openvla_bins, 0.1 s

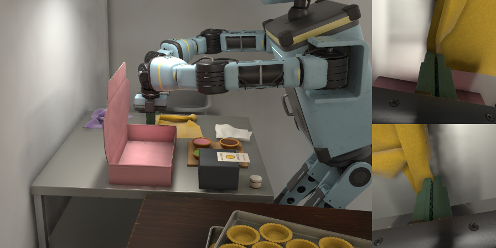R -123 -52 1714, -3 94 35, -100 -4 1, 1. L -128 15 1534, -3 94 35, 100 4 -2, 2. Base. Camera 580, 3 -94 -35

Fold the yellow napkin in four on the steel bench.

128 128 128 128 128 128 0 128 128 128 128 128 128 0 128 128 128
